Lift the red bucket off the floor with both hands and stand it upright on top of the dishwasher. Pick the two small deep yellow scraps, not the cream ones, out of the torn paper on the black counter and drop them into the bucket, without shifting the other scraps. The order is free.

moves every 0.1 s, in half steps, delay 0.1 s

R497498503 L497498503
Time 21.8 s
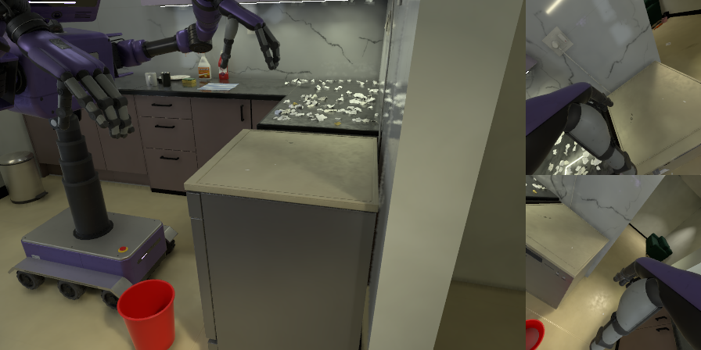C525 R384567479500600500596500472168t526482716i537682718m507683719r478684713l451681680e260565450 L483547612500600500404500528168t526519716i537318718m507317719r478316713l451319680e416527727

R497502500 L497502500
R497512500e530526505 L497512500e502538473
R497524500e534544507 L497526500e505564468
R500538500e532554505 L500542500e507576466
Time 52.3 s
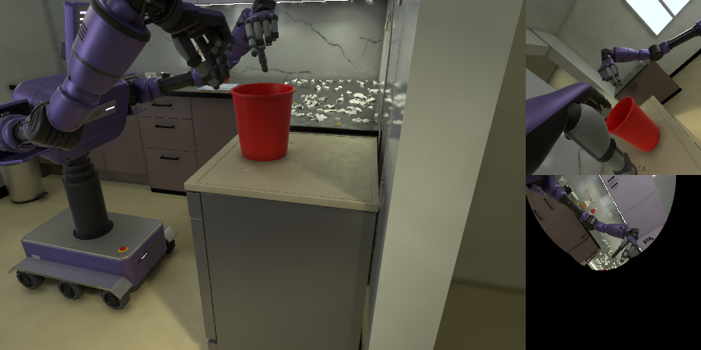C525 R463545526541589518522471593036t526551717i541613719m511613719r483570615l463568604e348569491 L495546629511589455521543588121t527519716i526320718m511423630r483430615l462432604e427571743

hold
hold
hold
hold
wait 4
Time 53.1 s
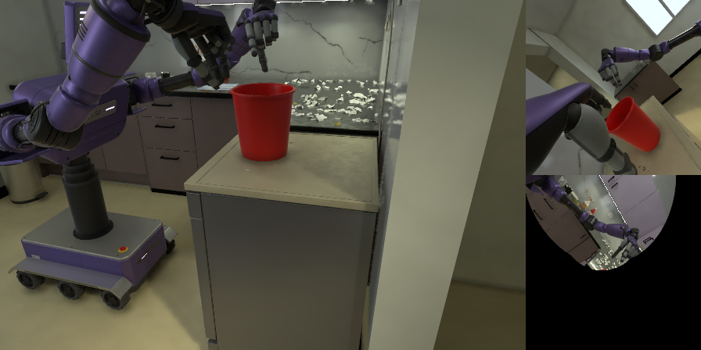C525 R463545526541589518522471593036t526551717i541613719m511613719r483570615l463568604e348569491 L495546629511589455521543588121t527519716i526320718m511423630r483430615l462432604e427571743

hold
hold
hold
hold
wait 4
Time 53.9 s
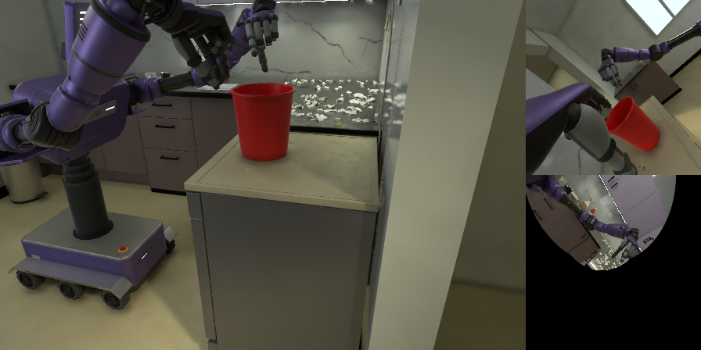C525 R463545526541589518522471593036t526551717i541613719m511613719r483570615l463568604e348569491 L495546629511589455521543588121t527519716i526320718m511423630r483430615l462432604e427571743

hold
hold
hold
hold
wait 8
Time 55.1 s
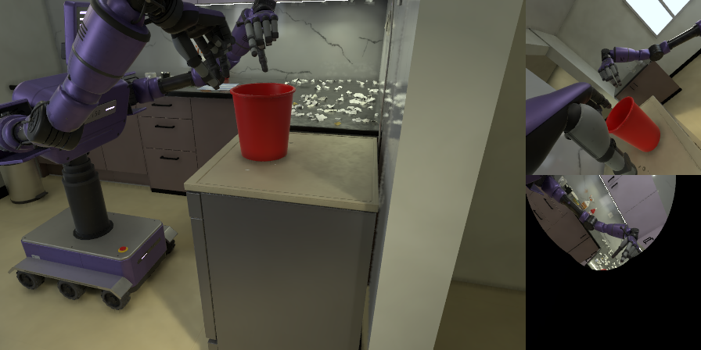C525 R463545526541589518522471593036t526551717i541613719m511613719r483570615l463568604e348569491 L495546629511589455521543588121t527519716i526320718m511423630r483430615l462432604e427571743

hold
hold
hold
hold
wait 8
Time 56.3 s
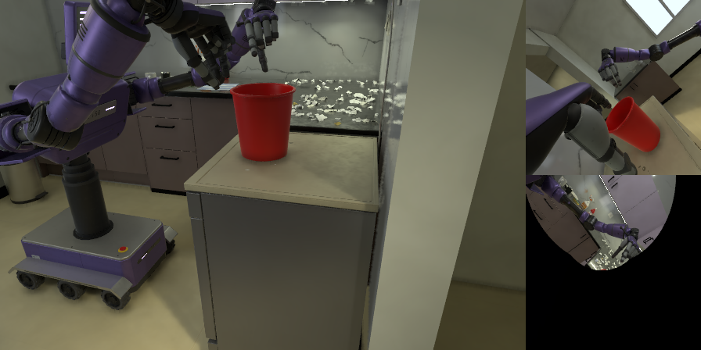C525 R463545526541589518522471593036t526551717i541613719m511613719r483570615l463568604e348569491 L495546629511589455521543588121t527519716i526320718m511423630r483430615l462432604e427571743

hold
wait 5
R486498494500502500500 L502500514502498500500t500497501i500501500
R476498488502504500500 L510502528504494500500t500494502i500504501
R468496482502506500500 L515506542504492502500t500491502i500504501m500500499r499500499l501500499
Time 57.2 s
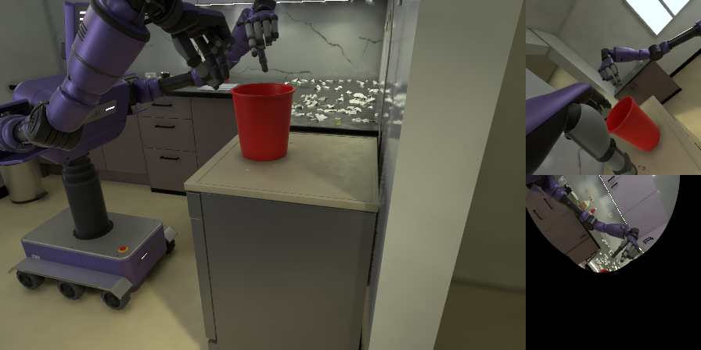C525 R462546525541590518523471593036t526551717i541613719m511613719r483570615l463568604e347571489 L496546631511589456519541589118t527517717i527323719m511423630r483430615l462432604e427571744

R468498482502504502500 L517512548506490504500t500494501i500500499m500501500r499500500l501500500
R468498482504504502500 L523518554508490504500t500495501i500501500m500500499r500499499l501500499
R470500484504504504500 L525522558508490504500t500501500i500496498m500500501r500500501l500500501
R472500484 L523522558508490504500t499500500i499495498r500500501e498498514
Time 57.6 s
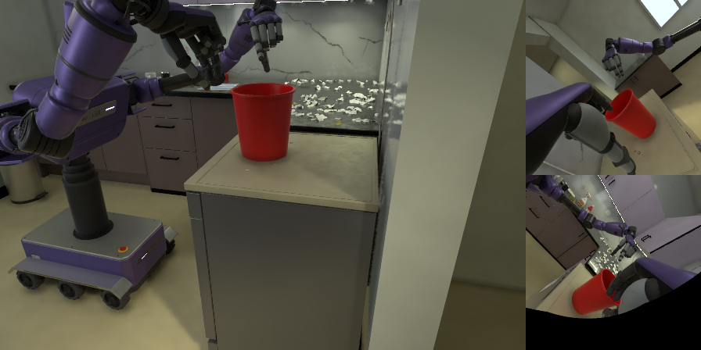C525 R456546521541589517527470591036t526551717i541613719m511613719r483570615l463568604e342575483 L501550642512591461512537592104t527509718i527334722m511424629r483430615l463431604e427572750

R474500488502502502500e494504494 L523524558510490504500t499497499e498494514
R474500488502502502500 L523524558510490504500t500498499l501500500
R474500484502502502500 L523524556510490502500t500495499i500497497
R476502486502504504500 L523528558510490502500i500499497
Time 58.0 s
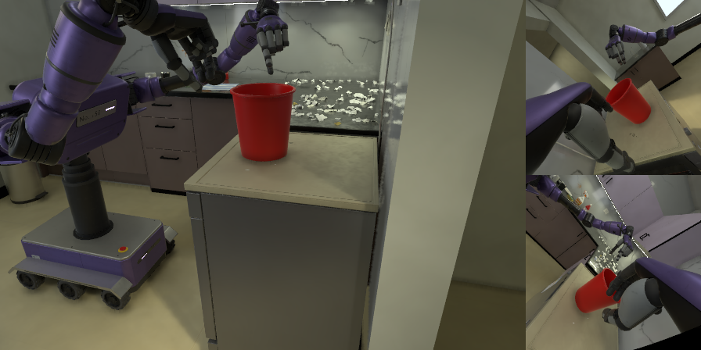C525 R450546517541590517530469590036t526551717i541613719m511613719r483570615l463568604e338577479 L508557657512594469502531595101t526506718i526333722m511424630r483430616l463432605e426572757

R476502488502504504500 L523530558508490502500t500495500i500490497
R476502490502502502500 L521528556508490502500t500494500
R476500488502502502500 L521528556510490502500t500496501i500506501m500500499r500500499l500500499
R476502488502502502500 L521530556510490502500t500489501i500521502m500500495r500499496l500500496
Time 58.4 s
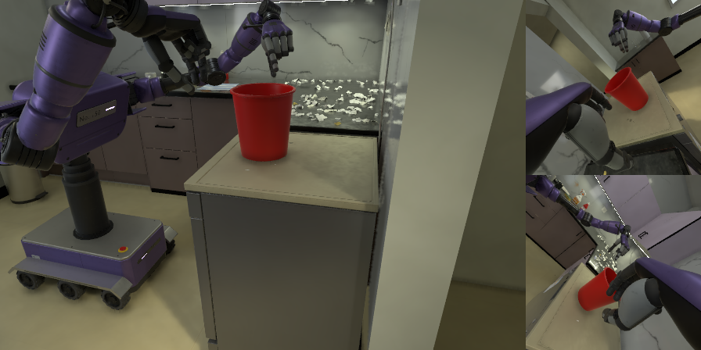C525 R446547515540590517533469589036t526551717i541613719m511613719r483570615l463568604e335580475 L513563668512596474495526596099t526500718i526324719m511424630r483430616l463432605e426574763

R476502490502502502500 L521532556510490502500t500496500i500506500m501500500r500499500l501500500e500498502
R478504490502502502500 L521532556508490502500i500504499m500500502r500500502l501500501e498502508
R478504488502502502500 L519528556508490502500t500499499i500506499
R476504490502504504500 L519530556508490500500i500509500
